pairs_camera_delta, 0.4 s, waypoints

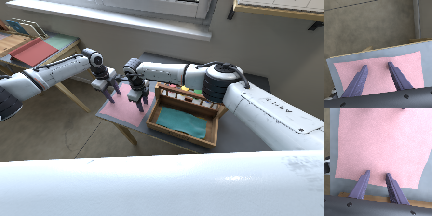R -107 -11 628, 0 53 85, 36 -79 49, 46. L -286 -68 664, 0 53 85, 36 -79 49, 60. Base. Head -2 58. Camera 541, 0 -53 -85

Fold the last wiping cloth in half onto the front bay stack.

R: position x=+0 y=+2 z=+3 | L: position x=+0 y=+3 z=+4 grip=-8 | base forward=+0 left=+0 turn_left=+0.0
